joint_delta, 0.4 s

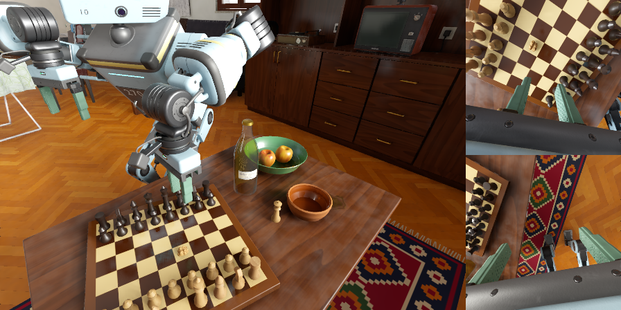R joints 146 1 -85 80 -74 98 -99, 494 70 290, 0 0 -100, 0 -100 0, 110. L joints -5 127 27 90 118 -69 -9, 552 451 173, 0 -1 -100, -43 -90 1, 40. Torso joints 207. Camera 879 707 523, -79 -31 -53, -37 93 0

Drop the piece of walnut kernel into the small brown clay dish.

R500500500500500500500500 L342555548361529551397500
